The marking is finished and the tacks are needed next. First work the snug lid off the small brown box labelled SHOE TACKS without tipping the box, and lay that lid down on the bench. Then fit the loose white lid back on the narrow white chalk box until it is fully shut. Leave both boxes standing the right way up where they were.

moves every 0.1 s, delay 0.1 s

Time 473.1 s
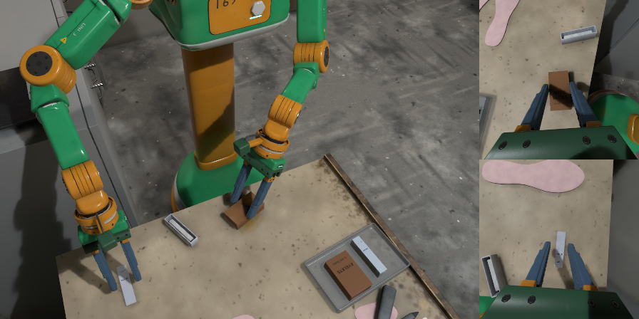C552 R444693323516592463408500460035e418618387 L501693363465585461432506573043e541646434

L501502501505500504500
R500499501 L501503501506500505500
L501503501506500505500
hold
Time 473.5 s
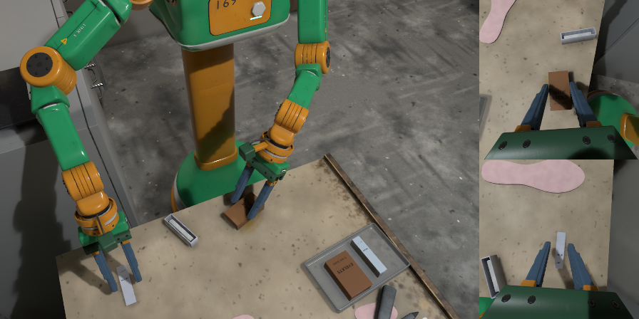C552 R444694322516592463408500460035e418618387 L501693363460585466433498574043e541645431

hold
L500501502500500499500
L500498502498500498500
L500495502497500498500
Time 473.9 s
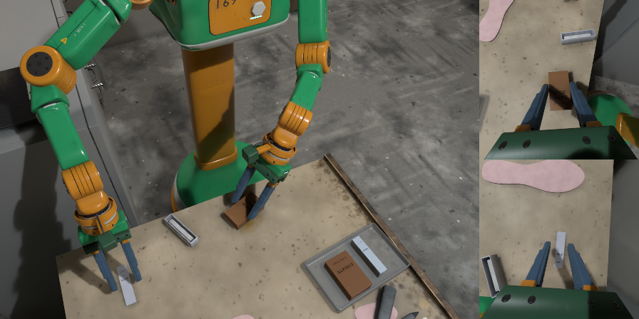C552 R444694323516592463408500460035e418618387 L501693363459585468433495574043e541644431

L500492502497500498500
hold
L500498501
hold
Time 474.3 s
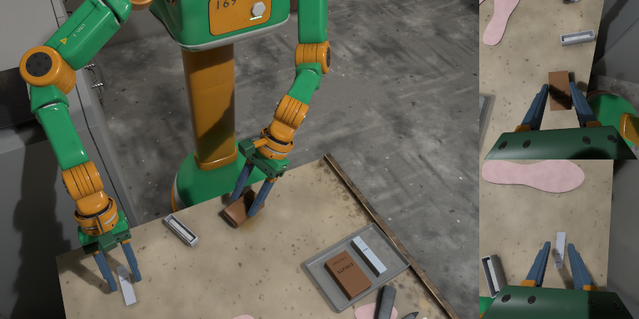C552 R444693323516592463408500460035e418617387 L501691363462585465432500574043e541645432

hold
L500502501
L500505501
L501505501
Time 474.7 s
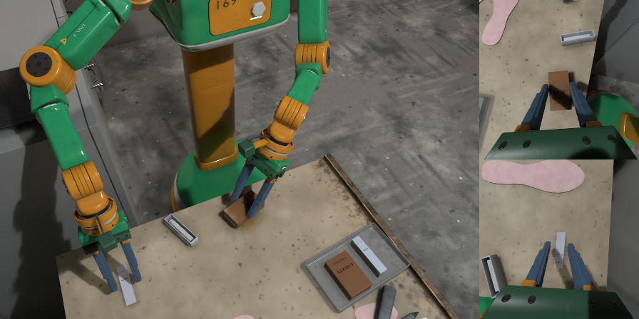C552 R444694322516592463408500460035e418617387 L501691363461585465432500574043e541645432

L501503501500500499500
hold
L500500501500500500511
hold
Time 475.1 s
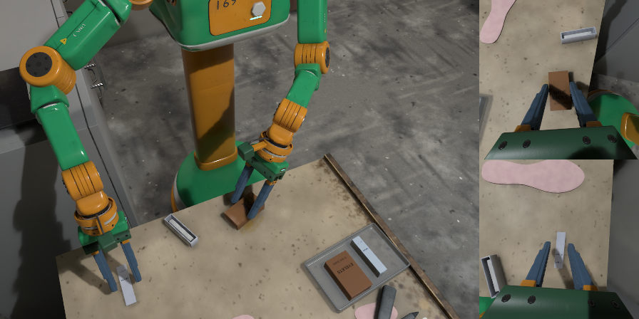C552 R444694322516592463408500460035e418617387 L501693363462586465432500574045e541645432

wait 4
L500499501
hold
hold
hold
L501499501500500500460
L501499501500500500460
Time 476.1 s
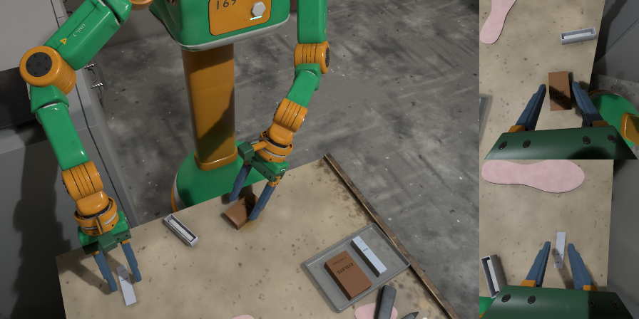C552 R444694322516592463408500460035e418617387 L501692363462586465432500574054e541645432

L500500501500500500460
L500500502500500500472
hold
hold
